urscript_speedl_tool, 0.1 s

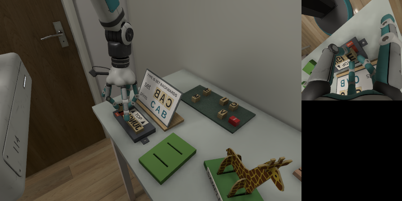R -136 422 533, -11 98 -17, 82 18 55, 31, tips 0 -22 146, 100 -32 140, 14 19 147, -14 20 146, -99 -32 140. Base. Camera 482, -4 61 79, 100 7 0

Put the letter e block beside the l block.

speedl(in_tool([0.004, 0.013, 0.043, -0.03, -0.03, 0.01]), a=5)
rq_move(229)
set_thumb([0.000, 0.000, 0.000])
set_index([0.000, 0.000, 0.000])
set_middle([0.000, 0.000, 0.000])
set_ring([0.000, 0.000, 0.000])
set_little([0.000, 0.000, 0.000])
set_base([0.000, 0.000, 0.00])
